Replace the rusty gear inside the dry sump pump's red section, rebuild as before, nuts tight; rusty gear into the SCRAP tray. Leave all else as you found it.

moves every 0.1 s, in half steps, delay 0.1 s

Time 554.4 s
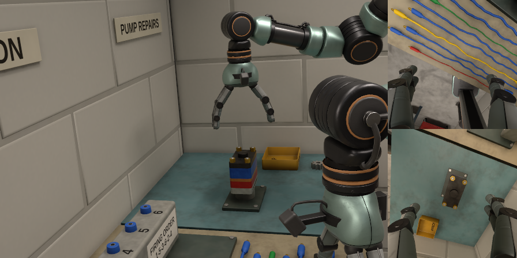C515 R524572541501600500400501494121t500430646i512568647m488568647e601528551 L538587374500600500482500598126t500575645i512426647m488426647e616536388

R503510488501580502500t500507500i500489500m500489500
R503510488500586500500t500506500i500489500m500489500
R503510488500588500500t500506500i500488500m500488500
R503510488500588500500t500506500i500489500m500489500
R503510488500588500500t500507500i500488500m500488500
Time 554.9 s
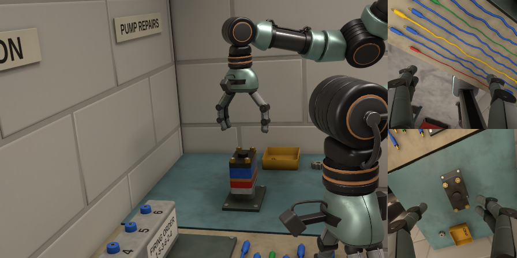C515 R524575538500600500422500562090t500444646i512550647m488550647e602530548 L538587374500600500482500598126t500575645i512426647m488426647e616536388

R503512488500590500500t500508500i500488500m500488500
R503512488501588502500t500509500i500488500m500488500
R503510488501588502500t500509500i500488500m500488500
R503510488500588500500t500509500i500488500m500488500
R503510488500586500500t500509500i500488500m500488500
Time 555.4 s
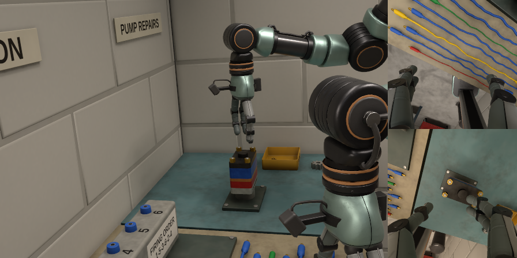C515 R524578535500600500493500600060t500456646i512533647m488533647e603532545 L538587374500600500482500598126t500575645i512426647m488426647e616536388

R503510488500586500500t500512500i500487500m500487500
R503510488500588500500t500512500i500494500m500494500
R503510488500588500500t500513500i500494500m500494500
R503512488500586500500t500513500
R502510490501576502500t500504499i500496499m500496499
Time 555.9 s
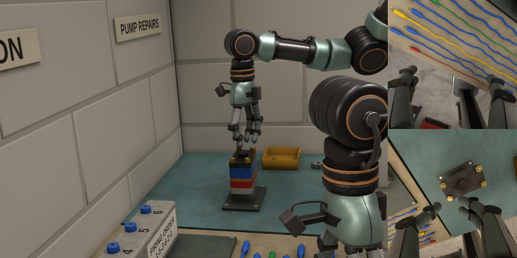C515 R524582532500600500568500573029t500472646i512519647m488519647e603534542 L538587374500600500482500598126t500575645i512426647m488426647e616536388

R503512492501564502500t500515494i500487495m500487495
R503524492500544500500t500504499i500497499m500497499
R503536497500524500500t500512496i500493497m500493497
R502530499500510500500t500497502i500506502m500506502
R502520499t500497502i500506502m500506502
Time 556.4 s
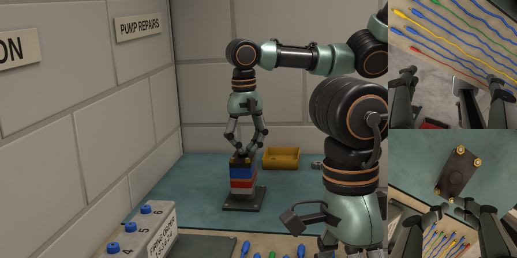C515 R524588530500600500595500532007t500486643i512510644m488510644e604536539 L538587374500600500482500598126t500575645i512426647m488426647e616536388

R502508499t500495503
hold
hold
hold
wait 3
R502502499
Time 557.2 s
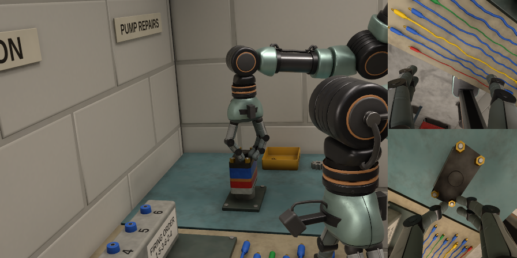C515 R524591530500600500595500531016t500483645i512515646m488515646e604536538 L538587374500600500482500598126t500575645i512426647m488426647e616536388

R502506499
R500506500
R500504500
R502502499
hold
hold
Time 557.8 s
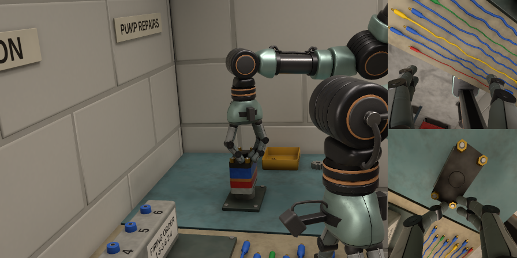C515 R524593530500600500595500531015t500484645i512515646m488515646e604536538 L538587374500600500482500598126t500575645i512426647m488426647e616536388

R503500501t500504500i500496500m500496500
R503498501
R504498500502498499500t500505500i500496500m500496500
R504498498500496500500t500502500i500502500m500495500
R504498498500496500500t500499500
Rm500495500
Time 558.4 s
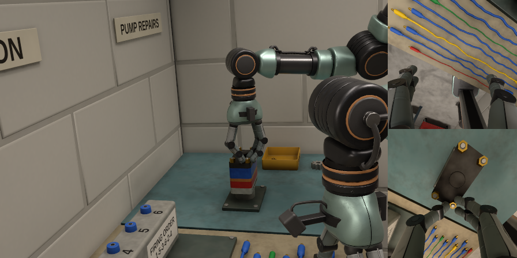C515 R524593530500600500595500532008t500487646i512512646m488511646e604536538 L538587374500600500482500598126t500575645i512426647m488426647e616536388

R504498500500498500500m500495500
R502498499500496500500t500503499i500498499m500499499
R502498499500488500500t500510496i500493498m500495497
R502498499500480500500t500516493i500489496m500491495
R503498501500470500500t500517492i500489496m500490495
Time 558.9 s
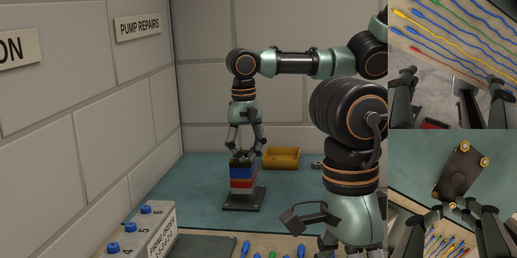C515 R524593530500600500593500537005t500487645i512513646m488506646e604536538 L538587374500600500482500598126t500575645i512426647m488426647e616536388

R504498500500460500500m500491496
R507498501500442500500m500491496
R505498502500426500500
R505498502500408500500i500492497m500493497
R505500502502394499500
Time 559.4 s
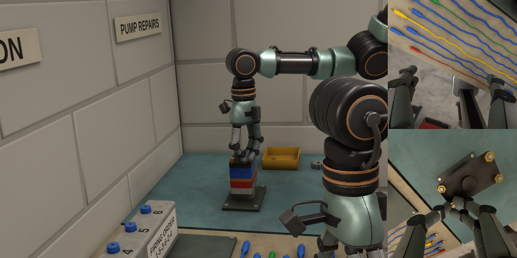C515 R524592529499600500567501574000t500491644i512509644m488499642e604536538 L538587374500600500482500598126t500575645i512426647m488426647e616536388

R506500504502386499500
R506500504500384500500t500509497i500495499m500499500
R504500505500386500500t500504499i500498500m500502501
R502500506500384500500t500501500i500501500m500504502
R502502504500388500500
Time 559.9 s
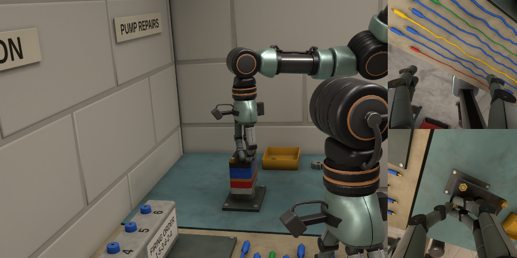C515 R525592529500600500472500596000t500492644i512509645m488500643e604536538 L538587374500600500482500598126t500575645i512426647m488426647e616536388

R500502504500388500500
R500502504500386500500t500503499i500498500
R499502503501386502500
R498502501501384502500t500505498i500497499m500502501
R498502501500386500500
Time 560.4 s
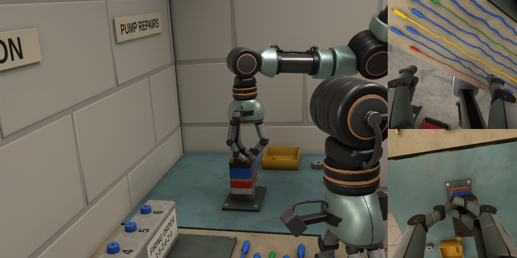C515 R525592530500600500403500524000t500491644i512510645m488500643e604536538 L538587374500600500482500598126t500575645i512426647m488426647e616536388

R497500499500386500500t500507497i500496499m500501501
R497500499498386501500
R498502496498386501500
R500502496500388500500
R500502496500386500500
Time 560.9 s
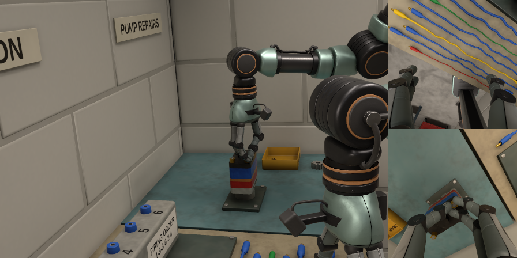C515 R525592531500600500430500429000t500491644i512509645m488499643e604536538 L538587374500600500482500598126t500575645i512426647m488426647e616536388

R499502494499384498500
R501502493499386498500
R504502494498384501500
R504502494498386501500
R506502493499388498500
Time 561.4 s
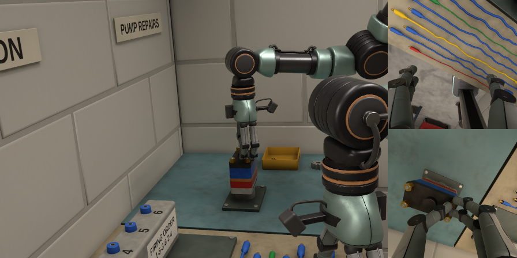C515 R524592531500600500528500404000t500491644i512509645m488499643e604536538 L538587374500600500482500598126t500575645i512426647m488426647e616536388

R506502493499384498500
R507502495499386498500
R507502495500398500500
R507502497500414500500
R508502499500448500500t500505498i500498499m500502501
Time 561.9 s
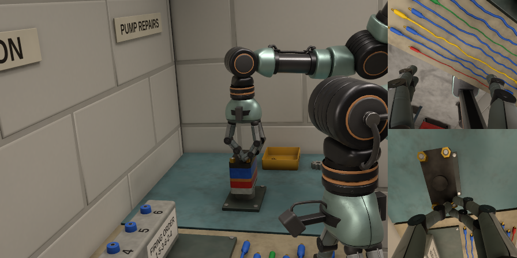C515 R523592530500600500596500472000t500491644i512509645m488499643e603536538 L538587374500600500482500598126t500575645i512426647m488426647e616536388

R508502499499482498500t500503499i500499500m500503502
hold
hold
Ri500499500
R508500499500508500500t500501499i500501500m500507502
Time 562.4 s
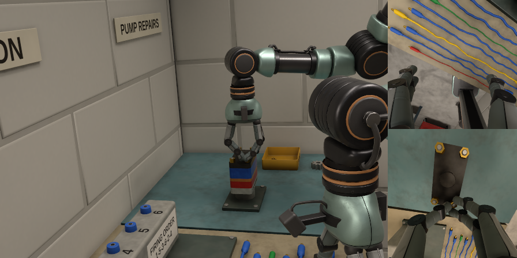C515 R523592530500600500600500495000t500490645i512509645m488499643e603536538 L538587374500600500482500598126t500575645i512426647m488426647e616536388

R508498499500538500500t500496501i500505501m500512503
R507498501502570499500t500494501i500507501m500516503
R505498502502594499500t500494501i500506501m500515503
R503498501500608500500t500495500
R502498499498616501500t500498500m500503500
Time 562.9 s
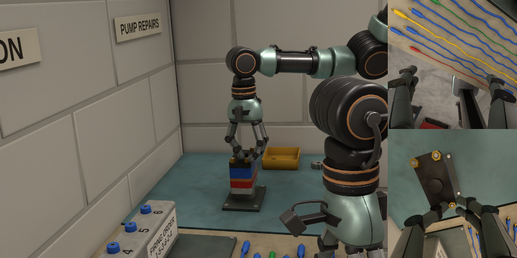C515 R524592530500600500582500443015t500483646i512515647m488515647e604536538 L538587374500600500482500598126t500575645i512426647m488426647e616536388

R502498499500614500500
R502496499500614500500t500501500
R502496499500614500500
R504498500500616500500
R504498498500616500500
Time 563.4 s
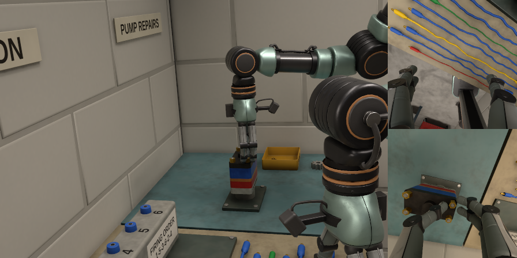C515 R524592530500600500489500401016t500483646i512516647m488516646e604536538 L538587374500600500482500598126t500575645i512426647m488426647e616536388

R502498499501614502500
R502498499501614502500
R504498498500614500500
R504498498500614500500
R504498498500616500500
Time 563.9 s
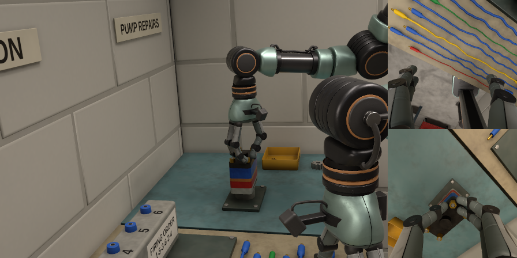C515 R525592530500600500408500460016t500483646i512516647m488516646e604536538 L538587374500600500482500598126t500575645i512426647m488426647e616536388

R504498498500616500500
R502498499500612500500
R502498499500616500500
R502498499500614500500
R502498499500614500500
